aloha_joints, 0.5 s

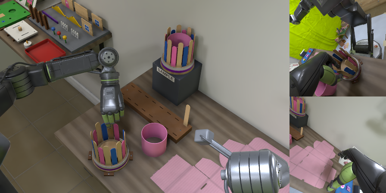R joints 91 66 -52 111 -101 98 -140, 453 -319 399, 0 0 -100, 100 0 0, 96, tips 15 -12 123, 21 106 124, 4 106 125, -13 107 122, -28 104 102. L joints 67 36 -65 69 109 -100 -98, 474 191 136, -2 -5 -100, 65 76 -6, 10, tips 15 -29 124, 15 -64 126, 6 -44 69, -10 -41 62, -22 -40 55. Torso joints 428. Base. Camera 72 -393 1015, 48 49 -73, 71 -70 0
[1.178, 0.633, -1.129, 1.206, 1.903, -1.748, -1.705, 0.10, 0.015, -0.029, 0.124, 0.015, -0.064, 0.126, 0.006, -0.044, 0.069, -0.010, -0.041, 0.062, -0.022, -0.040, 0.055, 1.585, 1.157, -0.915, 1.943, -1.771, 1.717, -2.451, 1.00, 0.015, -0.012, 0.123, 0.021, 0.106, 0.124, 0.004, 0.106, 0.125, -0.013, 0.107, 0.122, -0.028, 0.104, 0.102, 0.428, 0.000, 0.000, 0.000]

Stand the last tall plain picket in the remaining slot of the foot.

[1.207, 0.635, -1.112, 1.219, 1.920, -1.774, -1.663, 0.09, 0.015, -0.031, 0.124, 0.015, -0.064, 0.125, 0.007, -0.044, 0.073, -0.010, -0.041, 0.065, -0.021, -0.040, 0.060, 1.584, 1.158, -0.915, 1.944, -1.771, 1.717, -2.451, 1.00, 0.015, -0.012, 0.123, 0.021, 0.106, 0.124, 0.004, 0.106, 0.125, -0.013, 0.107, 0.122, -0.028, 0.104, 0.102, 0.428, 0.000, 0.000, 0.000]
